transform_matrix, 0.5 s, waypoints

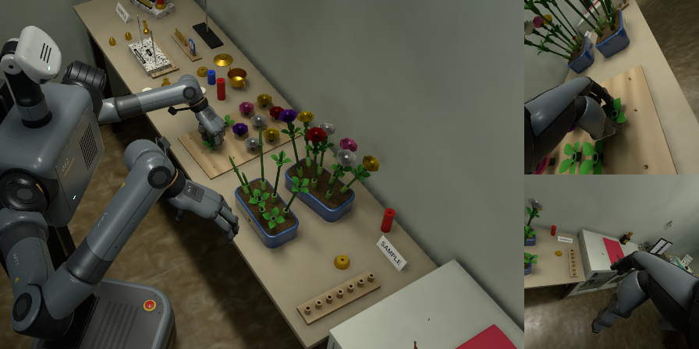R 500 -176 1260, 0 0 -100, 100 0 0, 96, tips 17 -13 122, 29 106 123, 6 107 125, -18 107 121. L 322 488 787, -1 0 -100, -91 42 1, 10, tips 16 -27 123, 25 -64 124, 6 -44 71, -13 -40 63. Base. Camera 758 -931 2333, -12 64 -76, 98 19 1
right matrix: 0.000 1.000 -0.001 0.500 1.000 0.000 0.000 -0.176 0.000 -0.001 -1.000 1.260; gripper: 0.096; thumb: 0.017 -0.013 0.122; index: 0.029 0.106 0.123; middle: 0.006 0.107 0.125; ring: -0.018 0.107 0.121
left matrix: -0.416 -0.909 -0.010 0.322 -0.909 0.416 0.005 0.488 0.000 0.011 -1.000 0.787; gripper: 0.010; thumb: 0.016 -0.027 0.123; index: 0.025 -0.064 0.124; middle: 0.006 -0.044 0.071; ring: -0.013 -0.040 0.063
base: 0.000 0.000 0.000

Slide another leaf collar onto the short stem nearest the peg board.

right matrix: 0.000 1.000 -0.001 0.500 1.000 0.000 0.001 -0.176 0.001 -0.001 -1.000 1.260
left matrix: -0.428 -0.904 -0.005 0.323 -0.904 0.428 0.005 0.487 -0.002 0.007 -1.000 0.803; gripper: 0.000; thumb: 0.017 -0.036 0.121; index: 0.024 -0.055 0.122; middle: 0.006 -0.044 0.067; ring: -0.013 -0.041 0.057
